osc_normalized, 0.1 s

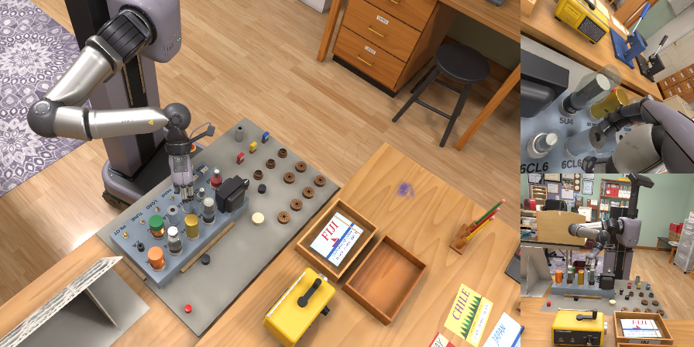R 393 -365 141, 0 0 -100, 58 -82 0, 35, tips 13 15 104, 20 63 105, 6 63 105, -8 34 54. Base. Camera 733 -843 1089, -17 54 -82, 89 44 11

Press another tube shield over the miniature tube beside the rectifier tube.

[-0.005, 0.003, -0.025, 0.000, 0.000, 0.000, 0.12, 0.000, 0.000, 0.000, 0.000, 0.000, 0.000, 0.000, 0.000, 0.000, 0.000, 0.000, 0.000, 0.000, 0.000, 0.000]
